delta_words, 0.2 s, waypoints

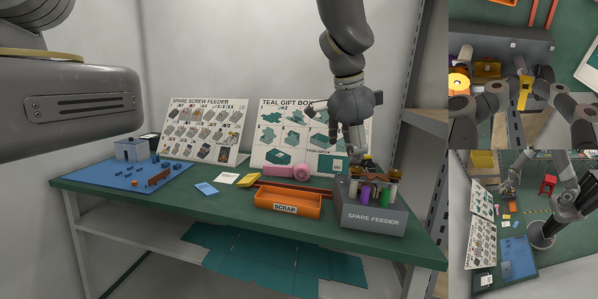R 329 177 567, 27 95 14, 20 -20 96, 14, tips 0 -16 175, 30 101 174, 0 21 179, -30 100 174. Base. Camera 1130, 0 27 96, 100 1 0

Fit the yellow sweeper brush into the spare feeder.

R left 1 down 4 near 1 ccw 1 close 13t500505498i500500500m500492498r500500500 B500500500
